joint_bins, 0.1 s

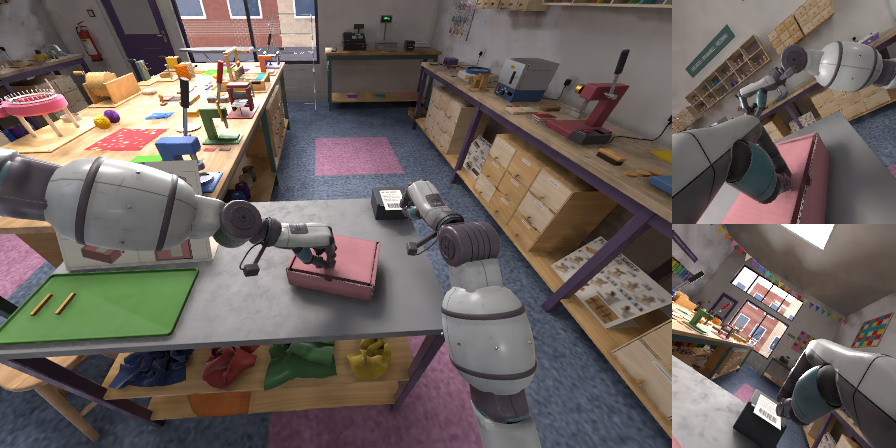R joints 33 12 -2 122 14 -52 2, 761 -199 162, 66 11 -74, 73 10 67, 0, tips 19 49 154, 25 65 155, 9 55 93. L joints 126 46 -130 116 143 -3 -60, 613 21 92, 11 -33 -94, -30 89 -34, 0, tips 20 -52 152, 25 -64 155, 9 -56 78. Torso joints 482. Base. Head 0 42. Camera 197 0 603, 74 0 -67, 0 -100 0

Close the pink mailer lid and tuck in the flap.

128 129 127 128 124 128 132 1 128 128 128 128 128 128 128 128 128 128 128 128 128 128 128 128 0 128 128 128 128 128 128 128 128 128 128 128 128 128 128 128
